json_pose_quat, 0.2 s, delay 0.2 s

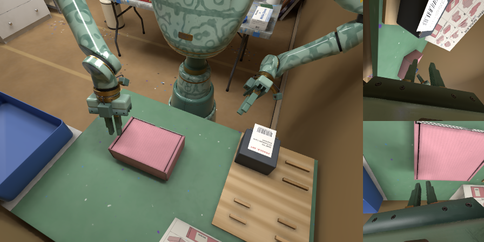R 565 -53 962, 32 12 -94, -34 94 0, 14. L 300 294 952, 93 -22 -31, 36 24 90, 30. Base. Camera 779 269 1474, -53 -23 -81, -42 91 1
{"right": {"position": [0.565, -0.053, 0.962], "rotation": [0.171, -0.172, 0.970, 0.030], "gripper": 0.014}, "left": {"position": [0.300, 0.294, 0.952], "rotation": [0.514, 0.547, 0.595, 0.286], "gripper": 0.030}, "base": [0.000, 0.000, 0.000]}

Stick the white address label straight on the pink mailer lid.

{"right": {"rotation": [0.172, -0.171, 0.970, 0.030]}, "left": {"position": [0.266, 0.384, 0.946], "rotation": [0.416, 0.577, 0.575, 0.404]}}
